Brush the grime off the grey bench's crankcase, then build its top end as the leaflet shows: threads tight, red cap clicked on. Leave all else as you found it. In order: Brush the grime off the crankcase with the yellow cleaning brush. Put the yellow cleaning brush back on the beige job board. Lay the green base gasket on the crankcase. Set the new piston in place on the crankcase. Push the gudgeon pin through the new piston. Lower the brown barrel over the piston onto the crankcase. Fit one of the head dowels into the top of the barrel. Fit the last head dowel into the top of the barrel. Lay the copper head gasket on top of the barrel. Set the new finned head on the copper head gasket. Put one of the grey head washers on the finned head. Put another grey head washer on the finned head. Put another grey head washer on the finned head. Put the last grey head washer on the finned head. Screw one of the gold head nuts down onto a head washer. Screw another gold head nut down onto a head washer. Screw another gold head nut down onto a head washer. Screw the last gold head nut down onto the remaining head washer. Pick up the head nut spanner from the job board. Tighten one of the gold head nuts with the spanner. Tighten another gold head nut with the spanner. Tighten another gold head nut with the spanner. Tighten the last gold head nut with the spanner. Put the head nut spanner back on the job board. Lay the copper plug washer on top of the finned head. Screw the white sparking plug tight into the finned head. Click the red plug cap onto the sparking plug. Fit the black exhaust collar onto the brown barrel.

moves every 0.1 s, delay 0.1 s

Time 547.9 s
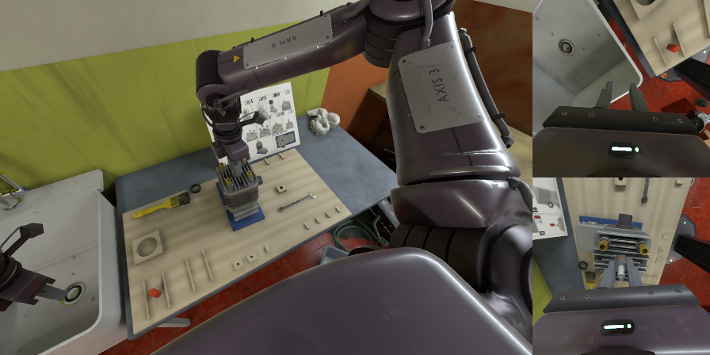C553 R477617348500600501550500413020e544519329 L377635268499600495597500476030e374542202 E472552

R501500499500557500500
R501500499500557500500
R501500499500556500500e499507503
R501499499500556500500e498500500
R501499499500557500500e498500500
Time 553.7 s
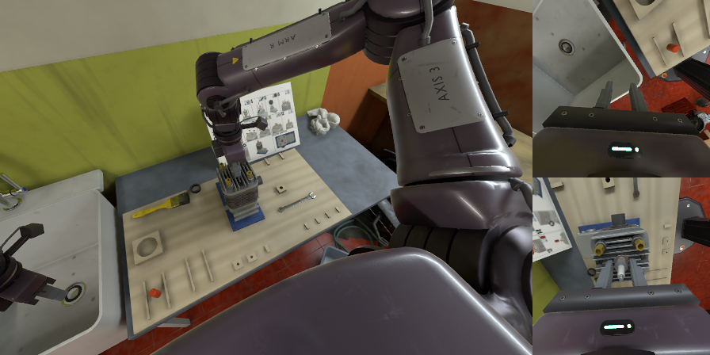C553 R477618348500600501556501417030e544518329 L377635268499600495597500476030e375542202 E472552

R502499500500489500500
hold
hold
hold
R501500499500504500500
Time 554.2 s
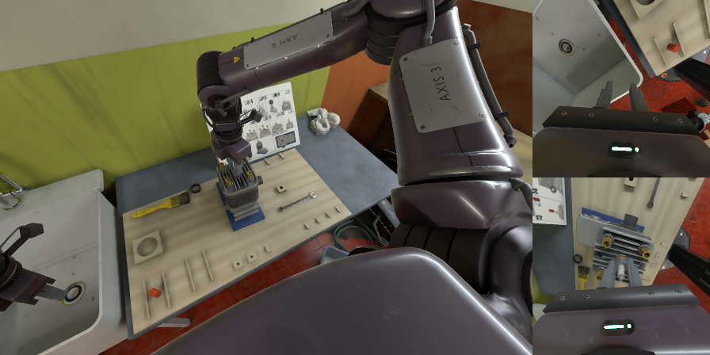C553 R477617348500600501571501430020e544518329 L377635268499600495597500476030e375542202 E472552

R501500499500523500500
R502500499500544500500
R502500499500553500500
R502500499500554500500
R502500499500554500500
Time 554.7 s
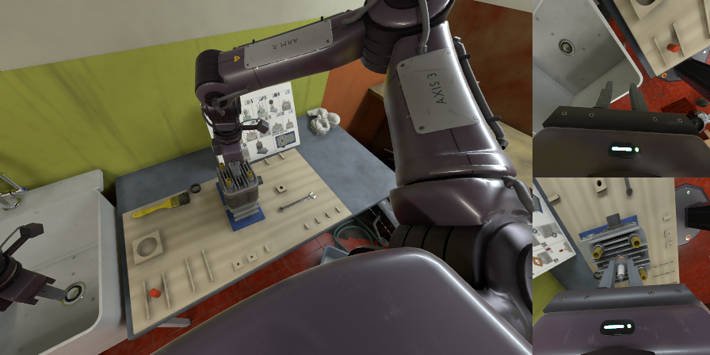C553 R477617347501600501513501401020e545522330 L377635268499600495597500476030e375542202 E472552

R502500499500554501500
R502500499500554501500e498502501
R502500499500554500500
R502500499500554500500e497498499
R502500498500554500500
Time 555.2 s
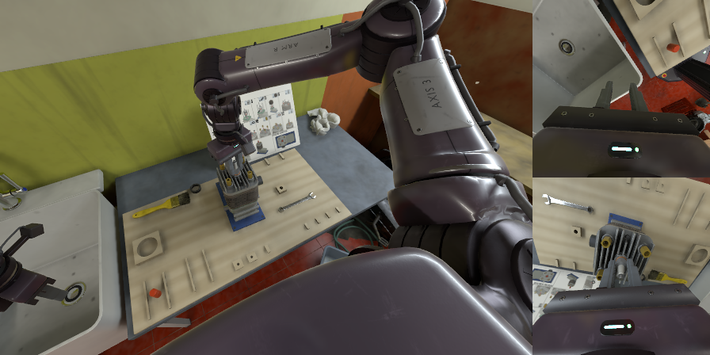C553 R477618348501600500421501439020e546526332 L377636268499600495597500476030e375542202 E472552

R501500498500554500500e498501500
R501500498500555500500e497500500
R501500498500555500500e498503501
R501500498500554500500e498500500
R501500498500554500500
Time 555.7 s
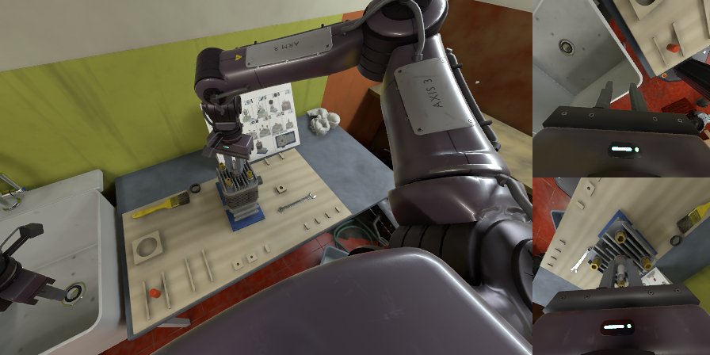C553 R477617347500600499412501547020e546525331 L377635268499600495597500476030e374542202 E472552

R501500498500554500500e498502501
R501500498500554500500
R501500499500554500500e497501500
R501500499500554500500e496499499
R501500499500554500500e497503501
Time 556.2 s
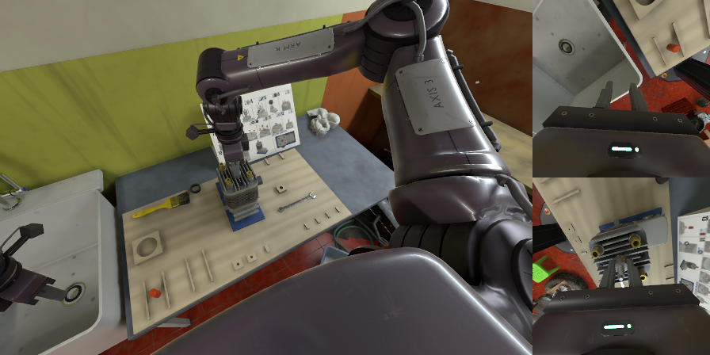C553 R477617348500600499485501599020e546526332 L377635268499600495597500476030e374542202 E472552

R501500499500554500500e496500500
R501500499500551500500
R501500499500531500500
R501500499500511500500
hold
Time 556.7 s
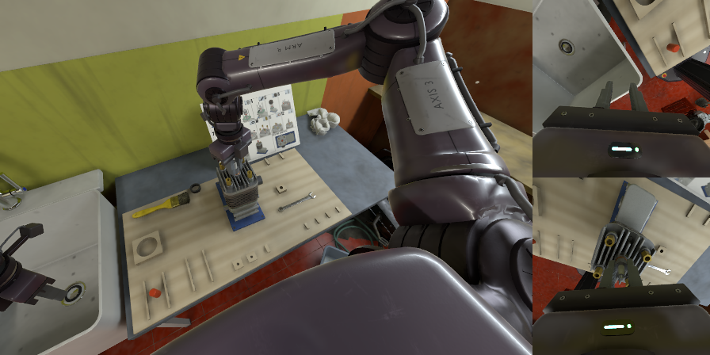C553 R477618347499600500561501579020e547527332 L377635268499600495597500476030e374542202 E472552

hold
R501500499500512500500e494497499
R501500499500524500500e494494498
R501500499500528500500
R501500499500529500500
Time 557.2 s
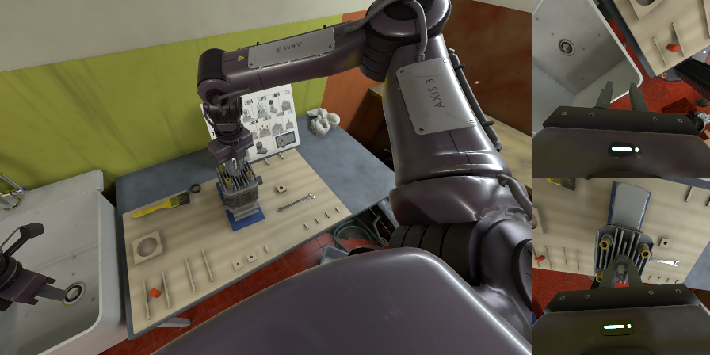C553 R477618348499600500577501563020e547526332 L377635268499600495597500476030e374542202 E472552

R501500499500530500500
R501500499500529500500e497504501
R501500499499519500500
hold
hold
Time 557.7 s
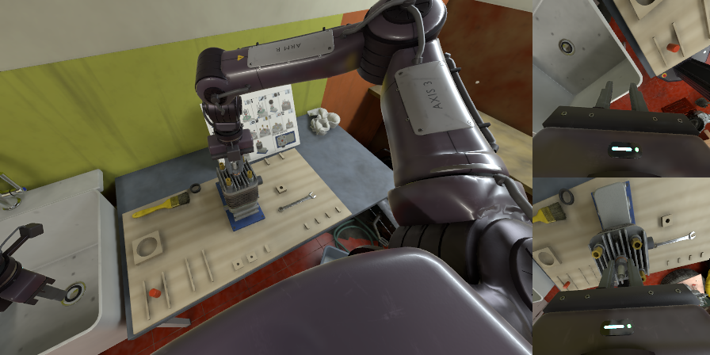C553 R477617347500600500596500527021e547527332 L377635268499600495597500476030e374542202 E472552

R501500499500502500508
hold
hold
hold
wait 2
R501499500500497501500
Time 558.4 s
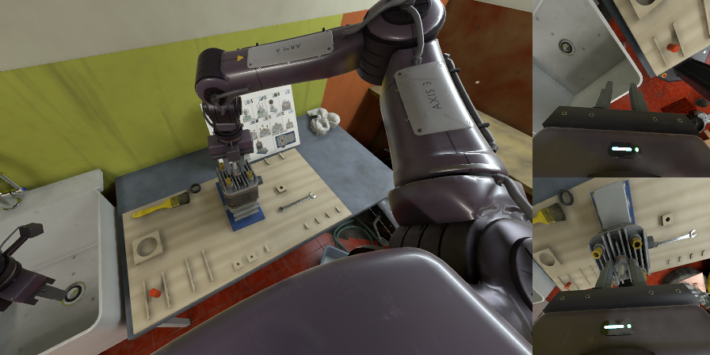C553 R477618347500600500597500526029e547527332 L377635268499600495597500476030e375542202 E472552

R502499500500478501500
R502499500500459500500
R502499499501450500500e493489496
R501499499500448500500
R501499499500448500500
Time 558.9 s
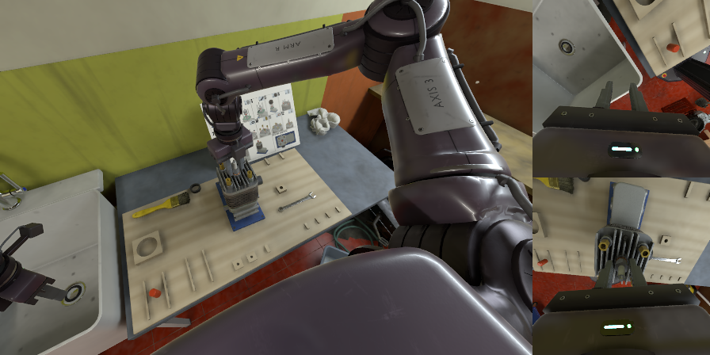C553 R477618347500600500563500578029e546524331 L377635268499600495597500476030e374542202 E472552

R502500499500451500471
R502500499500470500500
R502500500500490500500
hold
hold
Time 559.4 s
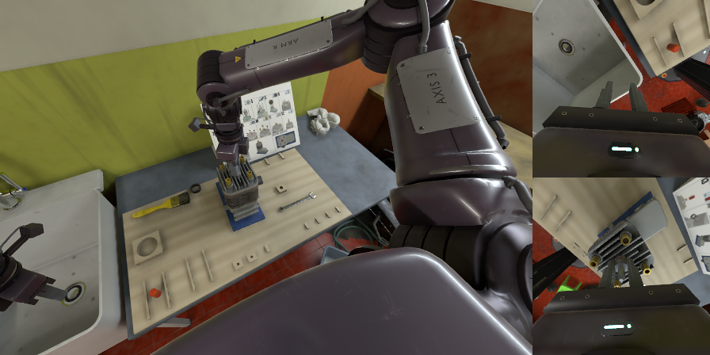C553 R477618348500600499511501599020e545522330 L377635268499600495597500476030e375542202 E472552

hold
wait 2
R501499499500504500500e497498499
R501499499500521500500e499502501
R501499499500538500500
R502499499500530500500
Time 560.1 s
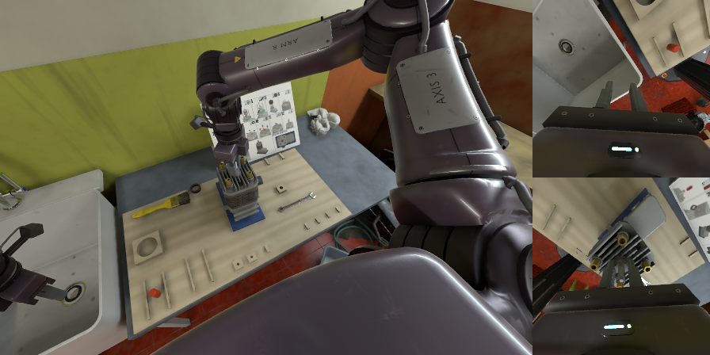C553 R476618347500600500537500593023e545523330 L377635268499600495597500476030e375542202 E472552

R503499498500513500500
hold
hold
R502499499500500500500
hold
hold
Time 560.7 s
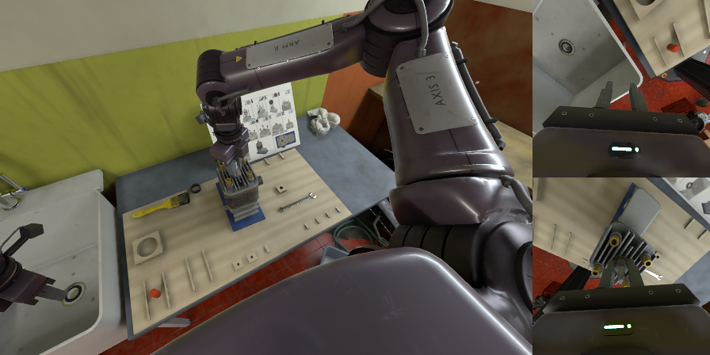C553 R476618348500600500546500589022e546524331 L377635268499600495597500476030e375542202 E472552

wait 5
R502499499500500500510
R502499499500500500509
hold
hold
R501500500
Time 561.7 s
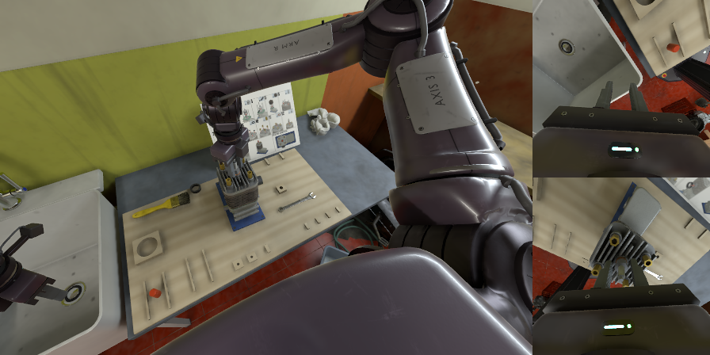C553 R477618348500600500546500589032e546524331 L377635268499600495597500476030e375542202 E472552

R501496500500501500500
R502490499500502500500
R502479498
R502467498500500501506
R495464495e494479490
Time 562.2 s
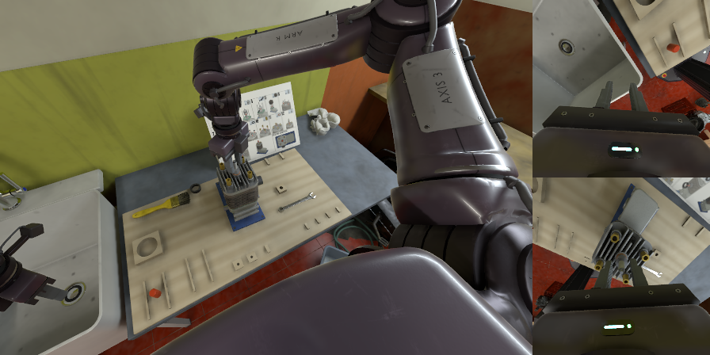C553 R477609347499600500547500588031e548520329 L377635268499600495597500476030e375542202 E472552

R484468488499498500500e481475486
R472479479500496499500e471484489
R462494470500494500500e464496493
R466515466500493500500
R479536467500492500500
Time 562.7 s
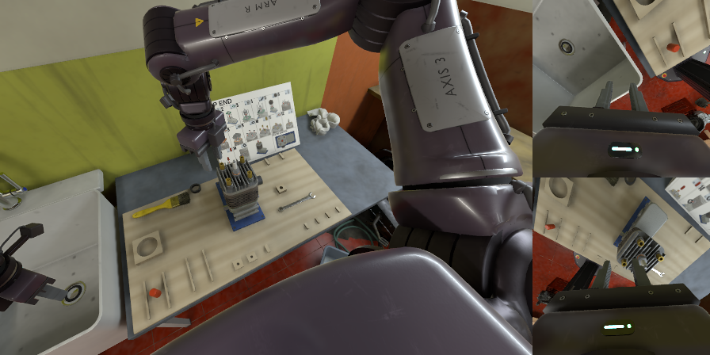C553 R463601337500600500541500591037e537513325 L377635268499600495597500476030e375542202 E472552

R490547469500493501500
R493550470500494501500
R492550470500494501500
R491551470500493500500
R491550470500493500500
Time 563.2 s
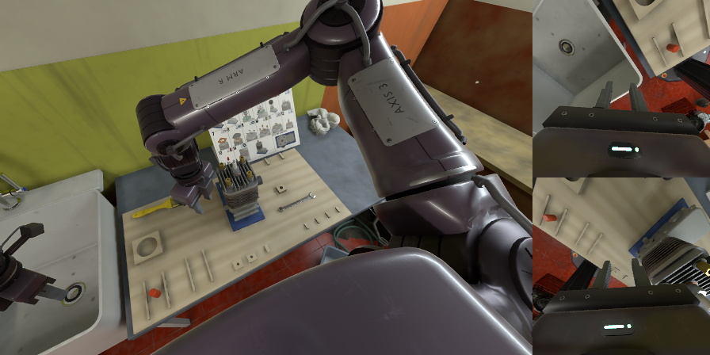C553 R455627320500600500529500596037e524525328 L377635268499600495597500476030e374542202 E472552

R491550470500494501500
R493546472500494501500e474528494
R494539477500495501500e475523491
R496529483500496500500
R498519489500497500500
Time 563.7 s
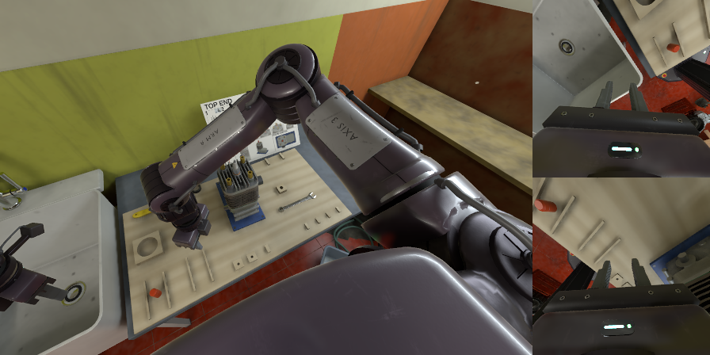C553 R451653305500600500518500598037e511541326 L377635268499600495597500476030e375542202 E472552

R499509494
R501502498
hold
hold
hold
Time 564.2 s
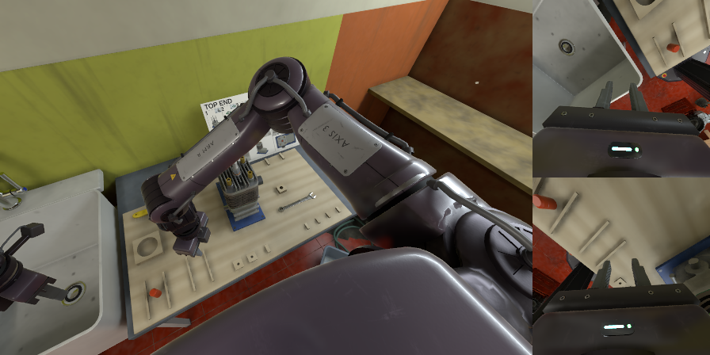C553 R450657303500600500516500599037e508544324 L377635268499600495597500476030e375542202 E472552

B499504502
B498513508
B495526515
B493537521
B491543525
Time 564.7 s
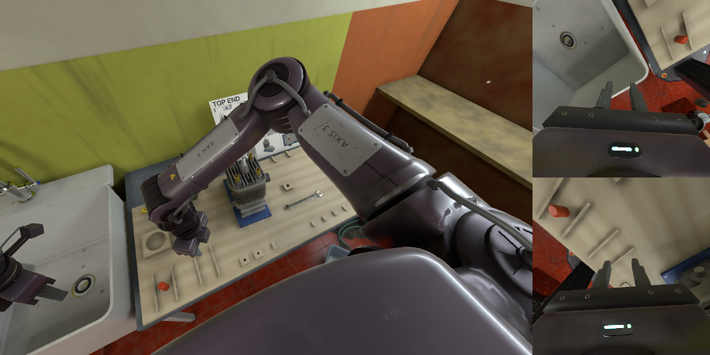C553 R449657302499600499516501599037e506544323 L376635267499600494597500476030e373542200 E472552

B491544526
B492541524
B494534520
B496522514
B498510506
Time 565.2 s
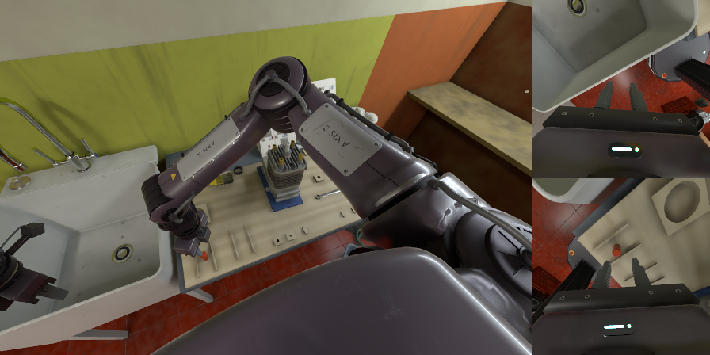C552 R451657304500600500516500599037e510544326 L378636269499600495597499476030e377542204 E472552

R504500502
hold
hold
hold
hold
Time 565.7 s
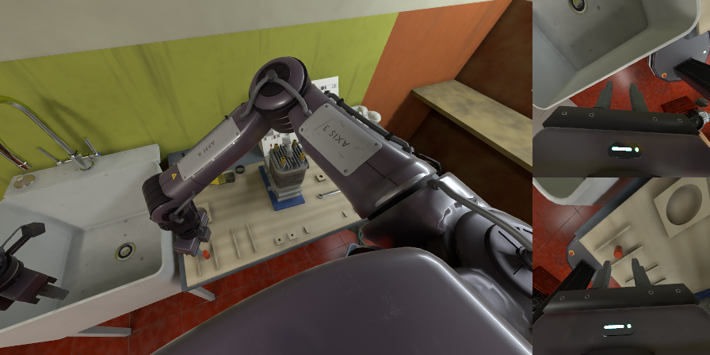C553 R450657303500600500516500599037e507544324 L377635268499600495597500476030e374542202 E472552

hold
hold
hold
hold
R502506499
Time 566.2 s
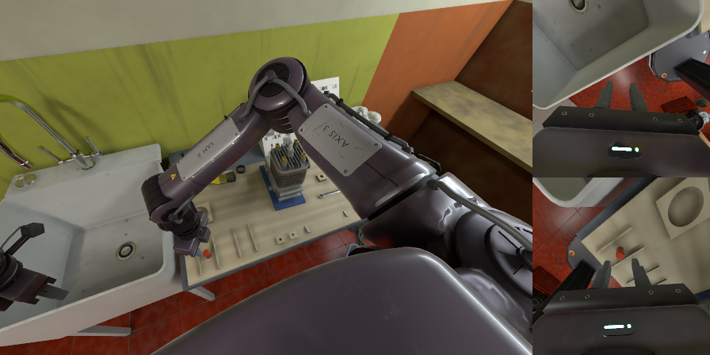C553 R450657303500600500516500599037e508544324 L377635268499600495597500476030e375542202 E472552

R501513498
R502519497
R502522497
R502523498
R502521500
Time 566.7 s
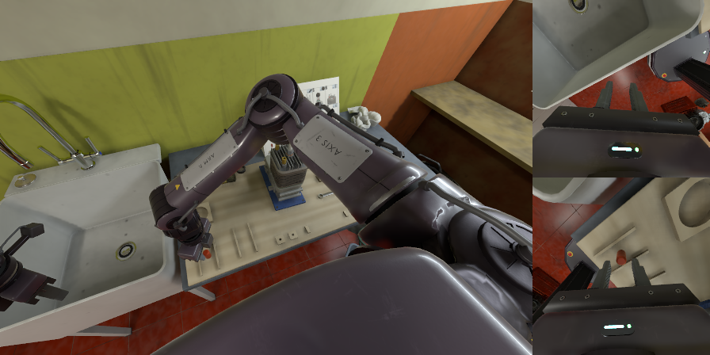C553 R451668303500600500516500599037e506552323 L377636268499600495597500476030e375542203 E472552

R502517500
R502513500e494508496
R501507499
hold
hold
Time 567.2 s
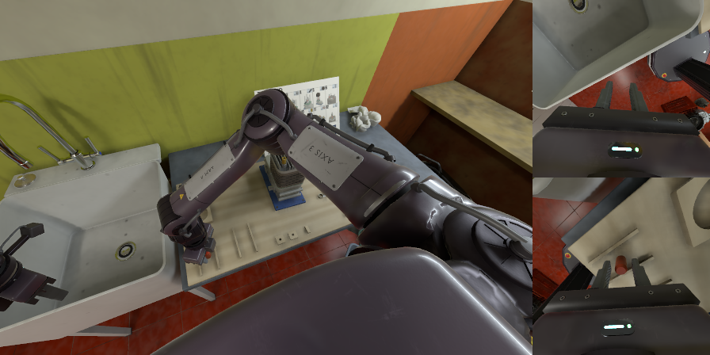C553 R451674302500600500516500599037e504556322 L377635268499600495597500476030e375542202 E472552

hold
R502499500501500500463
hold
hold
hold
hold
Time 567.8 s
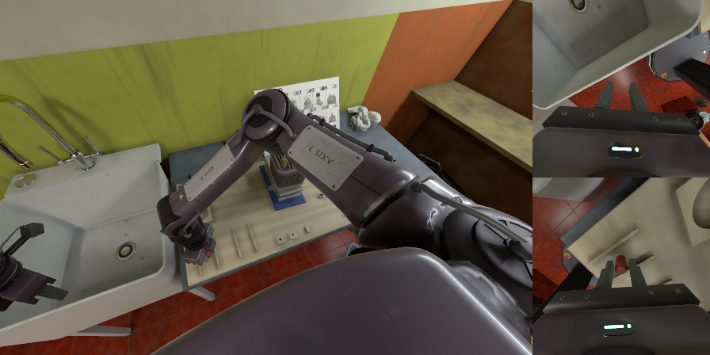C553 R451673302500600501516499599021e504555322 L377635268499600495597500476030e375542202 E472552

hold
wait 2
R501493500
R502486501500501501500
R507476506500503501500
R514468511499504500500
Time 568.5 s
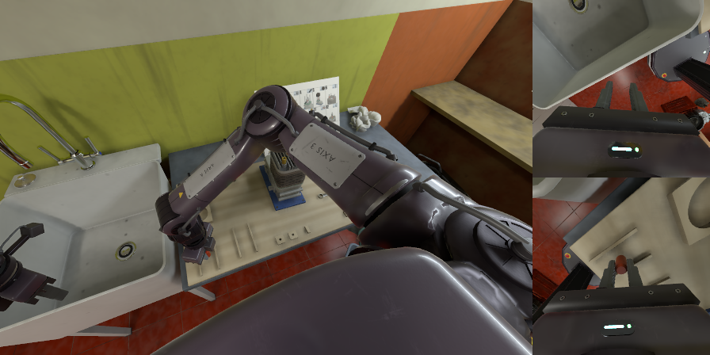C553 R451671303500600501516499599020e505554323 L377635268499600495597500476030e375542203 E472552

R524464521499507499500e528475515
R532464528500510500500e535472515
R535463531500511500500
R535463531500511500500
R535463531500511499500
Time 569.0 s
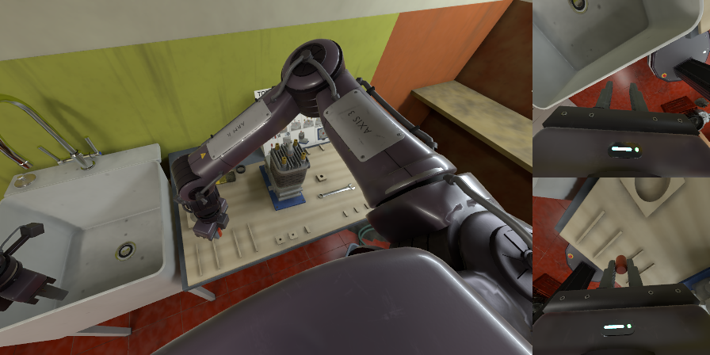C553 R466649317499600500533500594020e529537332 L377635268499600495597500476030e375542202 E472552

R535463531500511499500e543477503
R535463532500512500500e542478499
R535463532500512500500e541481496
R535463532500511499500e539484494
R535463531500511499500e536486492
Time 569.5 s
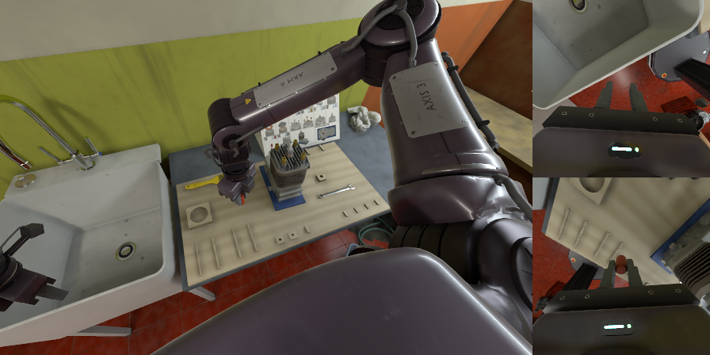C553 R484629335499600500553500585020e554525332 L377636268499600495597500476030e374542202 E472552

R535464531500511500500e533488490
R535464532500511500500
R535463532500511499500
R534463531501511499500
R534463531501511499500e515490489
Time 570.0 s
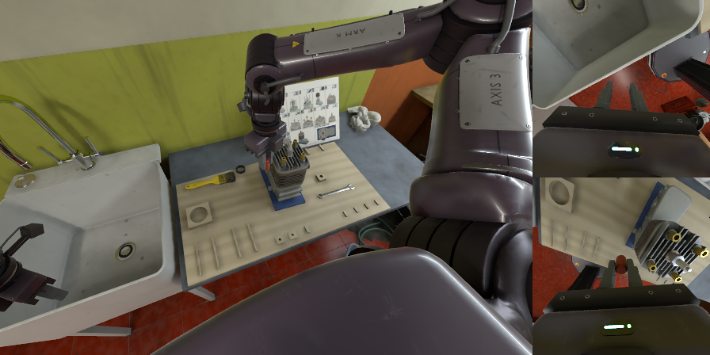C553 R503608353500600500570500572020e571520325 L377635268499600495597500476030e374542202 E472552

R534465531500511500500e509483487
R530473527500511500500e504485490
R525484522501510499500e501493496
R515498513501507499500
R505508504500505500500
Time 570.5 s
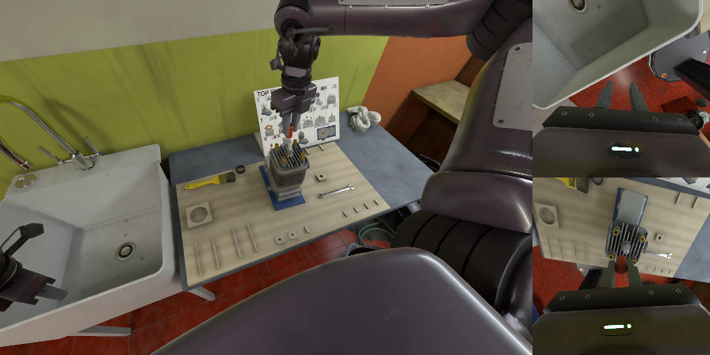C553 R518595368500600501583500556020e576515321 L377635268499600495597500476030e374542202 E472552

R501508500
hold
hold
hold
hold
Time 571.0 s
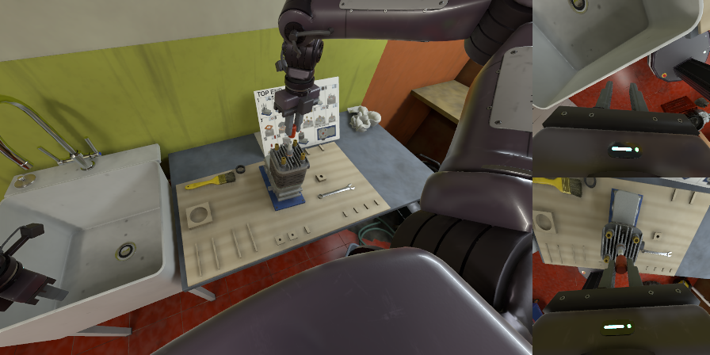C553 R519597368500600500584500554020e576516321 L377636268499600495597500476030e374542202 E472552

hold
R500500498
hold
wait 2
R500503499
R500507498
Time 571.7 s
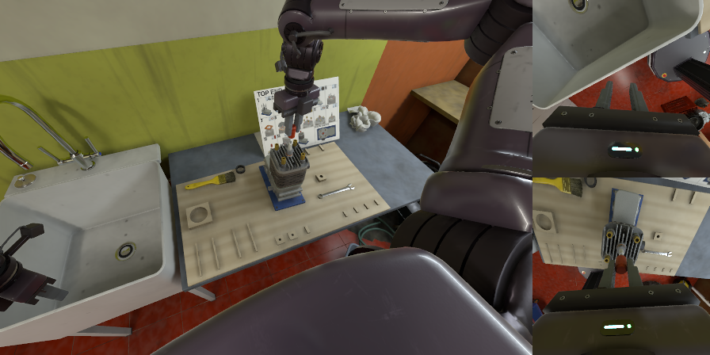C553 R519598368500600500584500554020e576517321 L377636268499600495597500476030e374542202 E472552

R501509498
R501508499
R501504499
R501501499
hold
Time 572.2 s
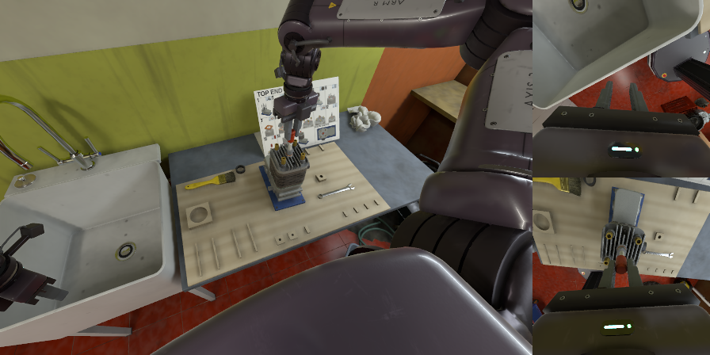C553 R519601367500600500584500554020e576518322 L377636268499600495597500476030e374542202 E472552

hold
hold
R502501499
R502503499
R501504499
R501505499
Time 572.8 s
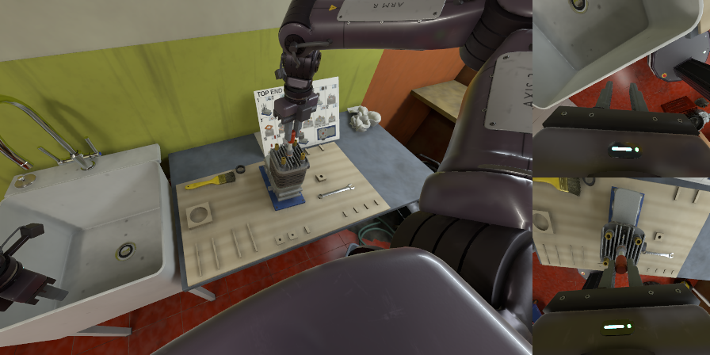C553 R519603368500600500584500554020e577518322 L377636268499600495597500476030e374542202 E472552

R501505499
R501504499
R501504499
R501505499
R501505499
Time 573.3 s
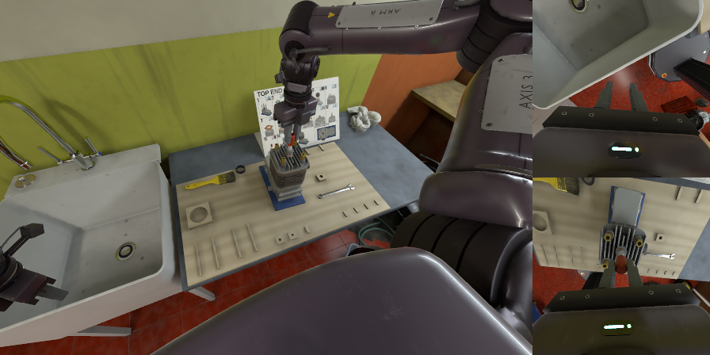C553 R519606368500600500584500554020e577520323 L377636268499600495597500476030e374542202 E472552

R501505499
R501504499
R501503498
hold
R501500498
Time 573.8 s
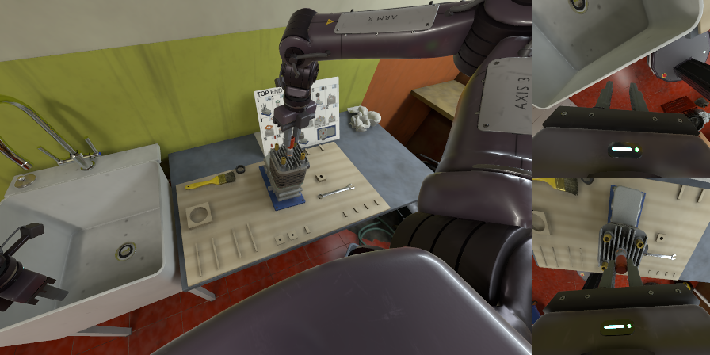C553 R519608367500600500584500554020e577521323 L377636268499600495597500476030e374542202 E472552

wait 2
R500502498
R500504498
R500506498
R501508498
R501511498
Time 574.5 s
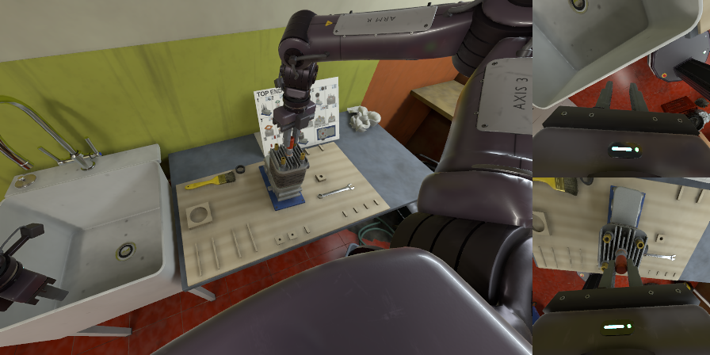C552 R519608368500600501584499554020e576521324 L377636268499600495597500476030e374542203 E472552

R501514498
R501516498
R501518498e495503503
R501519498
hold
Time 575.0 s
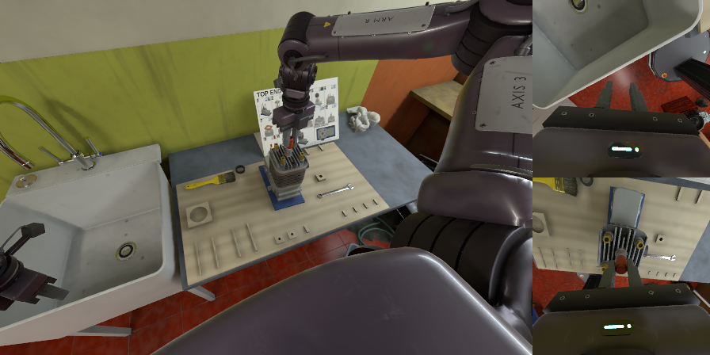C552 R518609369500600502585499553020e575521325 L376636269499600495597500476030e374542204 E472552

hold
R501513498
R501509498
R501504498
R500500498499499499511
hold
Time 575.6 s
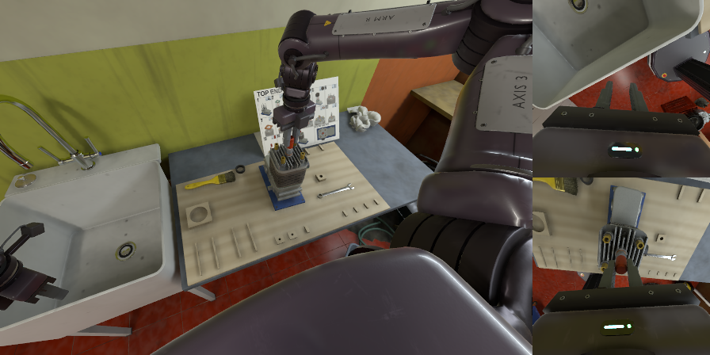C553 R519608368500600501584499554020e575520324 L377635269499600495597500476030e374542203 E472552

R500499498500500500500
hold
hold
hold
R501499498
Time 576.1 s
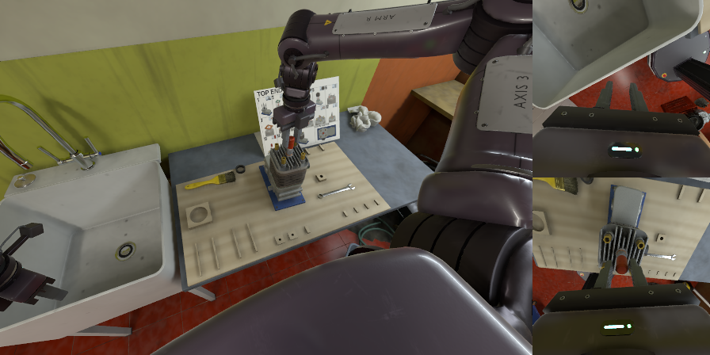C553 R519608368501600500584499554031e576520323 L377635268499600495597500476030e374542202 E472552

R501493499
R501485500500499500529
R497475502501497500500
R491469505502494500500
R478475513505484498500
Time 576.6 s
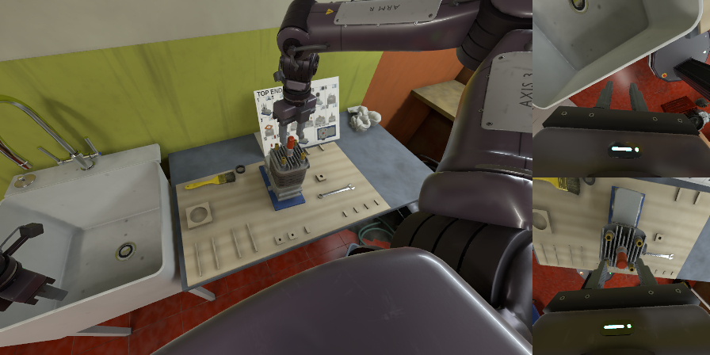C553 R517600368501600501582499557060e574516322 L377635268499600495597500476030e374542202 E472552

R466485520508474497500e460483504
R460493523509470496500
R463497523509470495500
R469506520509471494500
R474516517509471493500e471509508
